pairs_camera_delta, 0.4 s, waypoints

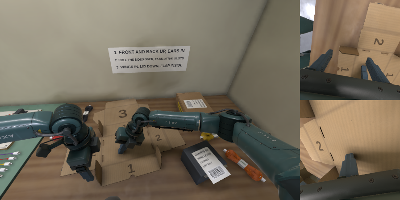R -128 225 563, -47 78 42, 84 26 47, 0. L -197 214 433, 1 80 60, -20 -59 78, 87. Base. Camera 535, 0 -80 -60

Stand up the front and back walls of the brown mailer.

R: position x=-3 y=+6 z=+3 rotation rx=+0.1 ry=+0.0 rz=+0.1 grip=+1 | L: position x=+1 y=+2 z=+2 rotation rx=-0.1 ry=-3.1 rz=-2.1 | base forward=+0 left=+0 turn_left=+0.0
